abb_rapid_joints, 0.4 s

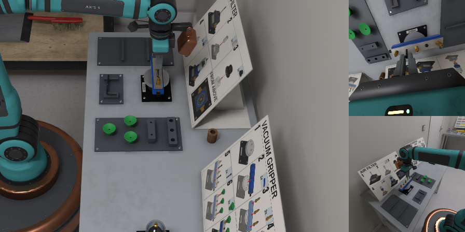R joints 3 -11 107 0 84 1, 541 -23 147, 1 0 -100, 7 100 0, 8. Camera 343 -1339 1370, 13 66 -74, 99 -12 7
MoveAbsJ [2.7,-11.4,107.1,0.0,83.7,1.2], vmax, fine, tool0;
g_MoveTo 8.3;

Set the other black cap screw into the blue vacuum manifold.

MoveAbsJ [3.0,-11.4,108.3,0.5,82.4,1.3], vmax, fine, tool0;
g_MoveTo 0.3;
